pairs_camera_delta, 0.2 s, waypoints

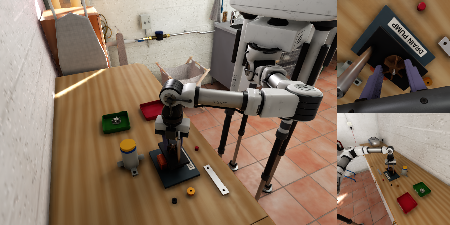R 15 122 741, 2 80 60, 98 9 -16, 40. Base. Camera 1561, -2 -80 -60

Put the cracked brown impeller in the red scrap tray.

position x=+0 y=-12 z=-9 rotation rx=+0.0 ry=+0.4 rz=+0.3 grip=-10 | base forward=+0 left=+0 turn_left=+0.0
